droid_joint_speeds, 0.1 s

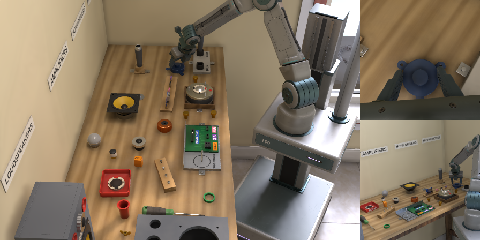R joints 124 38 41 103 -68 36 -107, -21 -602 39, -20 -44 -87, -91 42 0, 59. Torso joints 396. Base. Camera 1470 294 1153, -66 -39 -64, -51 86 0

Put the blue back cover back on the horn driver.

[0.01, 0.00, 0.00, 0.00, 0.00, -0.02, -0.01, 0.49, 0.000, 0.000, 0.000, 0.00]
